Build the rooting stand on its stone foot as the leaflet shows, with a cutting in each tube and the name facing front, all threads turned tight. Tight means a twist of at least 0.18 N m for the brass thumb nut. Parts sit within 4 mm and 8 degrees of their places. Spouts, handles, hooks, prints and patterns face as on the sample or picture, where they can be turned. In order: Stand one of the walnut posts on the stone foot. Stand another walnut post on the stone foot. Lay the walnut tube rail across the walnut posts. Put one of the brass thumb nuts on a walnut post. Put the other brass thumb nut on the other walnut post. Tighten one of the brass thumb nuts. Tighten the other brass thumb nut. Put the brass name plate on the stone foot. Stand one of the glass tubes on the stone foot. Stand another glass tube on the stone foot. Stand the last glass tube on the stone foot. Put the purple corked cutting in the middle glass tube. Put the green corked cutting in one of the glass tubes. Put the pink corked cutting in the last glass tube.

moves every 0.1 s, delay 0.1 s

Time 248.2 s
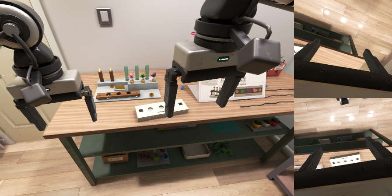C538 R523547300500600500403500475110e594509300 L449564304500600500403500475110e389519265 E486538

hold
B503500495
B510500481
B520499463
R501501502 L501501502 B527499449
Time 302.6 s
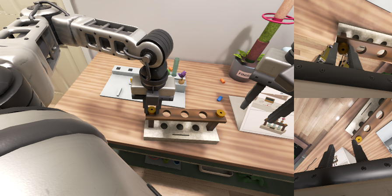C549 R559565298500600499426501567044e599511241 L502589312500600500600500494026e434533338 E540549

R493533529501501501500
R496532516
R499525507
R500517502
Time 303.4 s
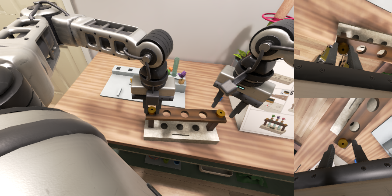C549 R556583309500600500426500568044e595520249 L502589312500600500600500494026e434533338 E540549

R501506500
R501512500500501499500 L500500500
R501514501
R500511501
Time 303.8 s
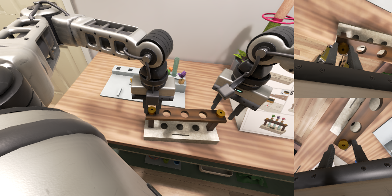C549 R557586309500600500427500568044e595521249 L502589312500600500600500494026e434533338 E540549

R500506500
hold
hold
R500500500500500500478
hold
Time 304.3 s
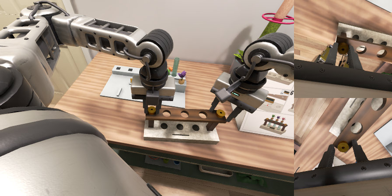C549 R557589309500600500427500568044e595523249 L502589312500600500600500494026e434533338 E540549

hold
hold
R500500500500501500500 L500500500499501500500
R500501500500507500495 L500500500499507500500
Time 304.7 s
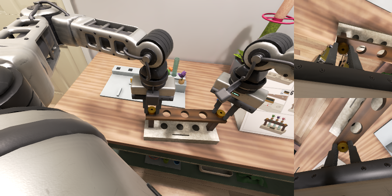C549 R557589309500600500427500569026e595523249 L502589312500600500600500494026e434533338 E540549

R500501500500516500500 L500501500500517500500
R500501500500530500500 L500501499500532500500
R500502500500542500500e499494500 L500501499499544500500
R500501500500547500500 L500501500499549500500
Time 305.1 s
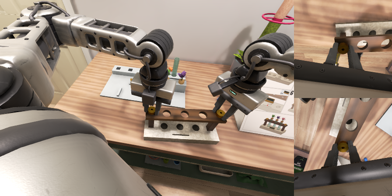C549 R557589309501600500463500593025e595521249 L502589312499600500587500451026e435533338 E540549

R500501500500549500500 L500501500499550499500
R501501500500549500500 L500501500499551499500e500498499
R501501500500549500500 L500501499499551499500
R500501500500549500500 L500501499499551499500
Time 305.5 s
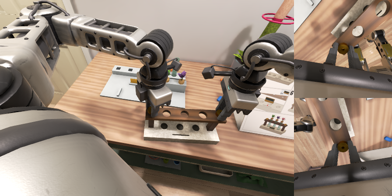C549 R557589309500600500527500596025e595520249 L501589312499600500537500407026e434533338 E540549

R500501500500548500500 L500501499499551500500
R500501500500548500500 L500501499499551500500
R500501500500549500500 L500501499499551500500e500498500
R500501500500549500500 L500501499498550500500
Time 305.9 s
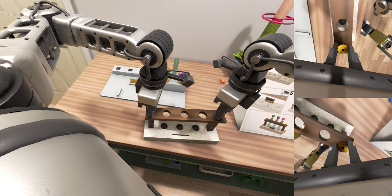C549 R557589309500600500585500553025e594519249 L501589312499600501461500408026e435533338 E540549

R500501500500549500500 L500501499498550500500
R500501500500548500500e498492500 L500501499498551500500
R500501500500548500500 L500501499499551500500
R500501500500549500500 L500501499499551500500e501498500
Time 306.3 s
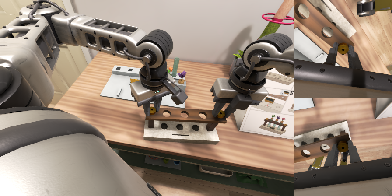C549 R557589309500600500596500472025e593516250 L502589312500600500404500471026e434533338 E540549

R500501500500549500500 L500501499499551500500
R500501500499548500500 L500501500499550500500
R500501500499548500500 L500501500499550500500
R500501500500549500500 L500501500499551500500e501498500
